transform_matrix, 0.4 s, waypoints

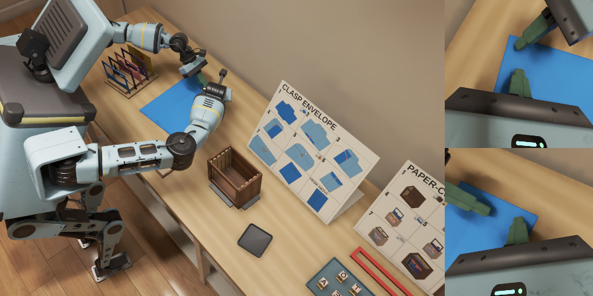R 714 -44 22, 39 52 -76, 80 -61 0, 0. L 687 27 35, 19 -61 -77, -95 -30 1, 0. Base. Camera 116 -1036 1234, 31 50 -81, 85 -53 -1
right matrix: 0.460 0.796 0.394 0.714 0.605 -0.606 0.516 -0.044 0.650 0.001 -0.760 0.022; gripper: 0.000
left matrix: 0.232 -0.955 0.186 0.687 -0.733 -0.297 -0.611 0.027 0.639 0.005 -0.769 0.035; gripper: 0.000
base: 0.000 0.000 0.000

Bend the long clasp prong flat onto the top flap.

right matrix: 0.468 0.795 0.386 0.713 0.612 -0.607 0.508 -0.044 0.638 -0.002 -0.770 0.012
left matrix: 0.233 -0.955 0.185 0.689 -0.733 -0.298 -0.611 0.023 0.639 0.007 -0.769 0.030
